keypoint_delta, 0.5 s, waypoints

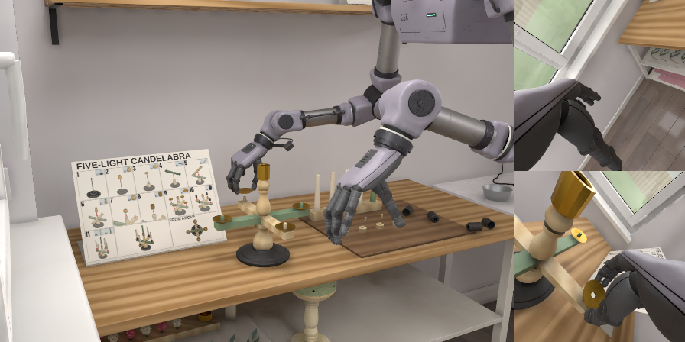R -35 444 1465, -12 99 9, -81 -4 -59, 49, tips 15 13 125, 23 77 125, 5 77 125, -11 40 63, -27 38 57. L 188 315 805, 18 97 -14, 98 -16 14, 96, tips 15 12 123, 26 -105 124, 5 -106 125, -16 -106 122, -40 -102 103. Base. Camera 618, 0 26 97, 100 0 0

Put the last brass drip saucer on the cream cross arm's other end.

R497509490492493510516502527t500503500i500498500m500500500r500500501l500500500 L500500500
